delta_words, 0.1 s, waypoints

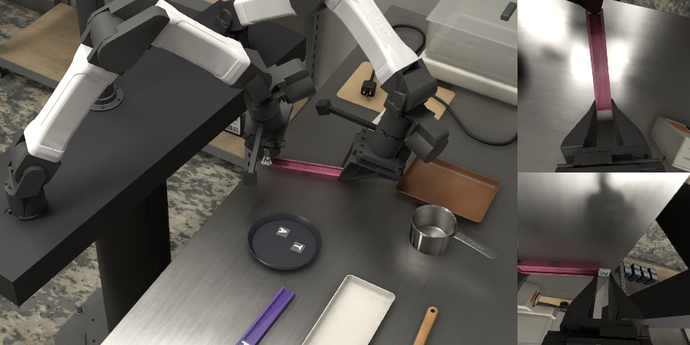R 52 1128 1227, 16 88 45, -95 2 30, 19. L 198 1136 1198, -25 97 4, 20 1 98, 25. Camera 1150, 2 69 72, 100 -3 0

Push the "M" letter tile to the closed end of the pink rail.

R right 2 near 1 ccw 6 tipright 2 close 10 L left 1 cw 1 close 4
